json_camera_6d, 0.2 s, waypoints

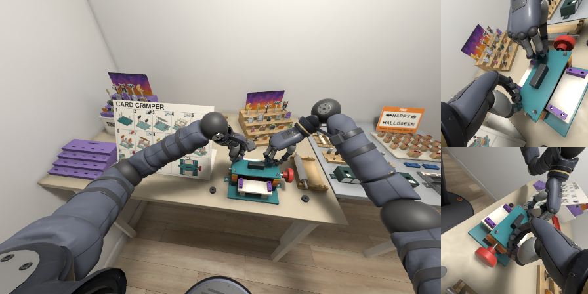R 210 54 551, 0 74 67, -100 5 -6, 18, tips 16 30 124, 24 63 124, 5 63 124, -10 40 58, -21 40 53. L 61 42 566, 0 74 67, -63 52 -58, 19, tips 15 -30 124, 24 -63 125, 6 -64 125, -10 -41 58, -22 -41 53. Base. Camera 522, 0 -74 -67
{"right": {"position": [0.210, 0.054, 0.551], "rotation": [0.080, 0.667, -0.741, -0.997, 0.054, -0.059], "gripper": 0.018, "thumb": [0.016, 0.030, 0.124], "index": [0.024, 0.063, 0.124], "middle": [0.005, 0.063, 0.124], "ring": [-0.010, 0.040, 0.058], "little": [-0.021, 0.040, 0.053]}, "left": {"position": [0.061, 0.042, 0.566], "rotation": [0.779, 0.418, -0.467, -0.627, 0.521, -0.579], "gripper": 0.019, "thumb": [0.015, -0.030, 0.124], "index": [0.024, -0.063, 0.125], "middle": [0.006, -0.064, 0.125], "ring": [-0.010, -0.041, 0.058], "little": [-0.022, -0.041, 0.053]}, "base": [0.000, 0.000, 0.000]}

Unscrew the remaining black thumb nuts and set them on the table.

{"right": {"position": [0.209, 0.054, 0.551], "rotation": [0.331, 0.630, -0.702, -0.944, 0.223, -0.244], "gripper": 0.021, "thumb": [0.015, 0.028, 0.124], "index": [0.024, 0.065, 0.124], "middle": [0.005, 0.065, 0.124], "ring": [-0.010, 0.040, 0.058], "little": [-0.021, 0.040, 0.053]}, "left": {"position": [0.061, 0.042, 0.567], "rotation": [0.913, 0.273, -0.303, -0.407, 0.610, -0.680], "gripper": 0.022, "thumb": [0.016, -0.028, 0.124], "index": [0.024, -0.065, 0.125], "middle": [0.006, -0.066, 0.125], "ring": [-0.010, -0.041, 0.060], "little": [-0.021, -0.041, 0.054]}, "base": [0.000, 0.000, 0.001]}
